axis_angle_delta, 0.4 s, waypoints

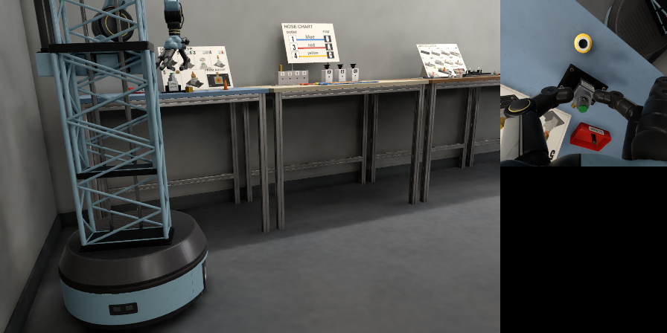R 536 -198 977, 0 1 -100, -69 73 0, 31, tips 0 -28 158, 30 123 159, 0 26 160, -30 123 158. Base. Camera -1515 -365 922, 97 -10 -24, -11 -99 -4

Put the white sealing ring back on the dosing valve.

position: -4.9 -5.0 -3.3; rotation: -0.73 0.36 -0.58 0.1; gripper: 3.2; thumb: 0.0 0.0 0.0; index: 0.0 0.2 -0.2; middle: 0.0 0.0 0.0; ring: 0.0 0.1 -0.1
base: 0.0 0.0 0.0
